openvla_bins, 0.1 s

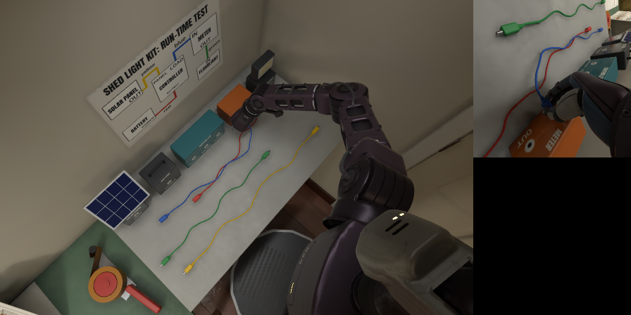R 20 -127 1137, -7 -19 98, -59 80 11, 9, tips 13 28 104, 19 50 106, 5 50 105, -8 36 47, -18 35 43. Base. Camera 1075, 0 -33 -94

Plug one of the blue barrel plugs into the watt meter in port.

127 127 129 128 128 128 0 128 128 128 128 128 128 128 128 128 128 128 128 128 128 128 128 128 128
